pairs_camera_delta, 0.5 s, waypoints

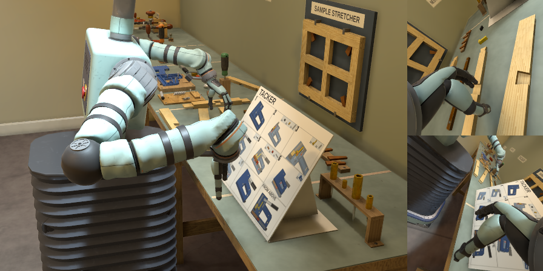R 39 119 1179, 0 93 37, 8 -37 93, 81, tips 13 -10 103, 18 89 104, 3 90 105. L 58 -104 1930, -1 93 38, -84 -21 50, 51, tips 13 -7 104, 18 -71 105, 4 -71 105. Base. Camera 693, 0 -93 -37

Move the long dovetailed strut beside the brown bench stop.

R: position x=+0 y=+0 z=+0 thumb thumb_x=+0 thumb_y=+0 thumb_z=+0 index index_x=+0 index_y=+0 index_z=+0 | L: position x=+43 y=-6 z=+13 rotation rx=+0.1 ry=-31.5 rz=-13.0 grip=-1 thumb thumb_x=+0 thumb_y=-1 thumb_z=+0 index index_x=+0 index_y=+0 index_z=+0 middle middle_x=+0 middle_y=+0 middle_z=+0
